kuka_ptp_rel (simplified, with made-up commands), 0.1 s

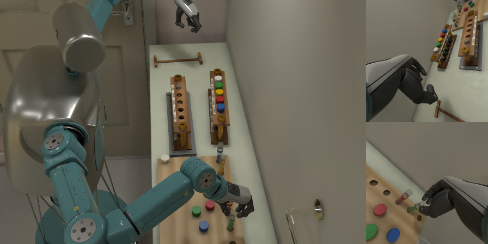R joints 122 75 -96 107 78 -69 34, 556 -391 114, 0 0 -100, 100 -1 0, 16, tips 15 32 124, 21 63 125, 4 63 125. L joints 142 75 -101 100 113 -78 -13, 498 354 211, 0 0 -100, -76 65 0, 19, tips 17 -23 106, 17 -71 107, 6 -43 75. Torso joints 191. Base. Camera 367 -965 1066, 6 70 -72, 100 -8 0

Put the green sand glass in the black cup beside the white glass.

R: GRIP(11.0)
R: SET_middle({middle_x 0.0, middle_y -2.0, middle_z 0.0})
L: GRIP(18.6)
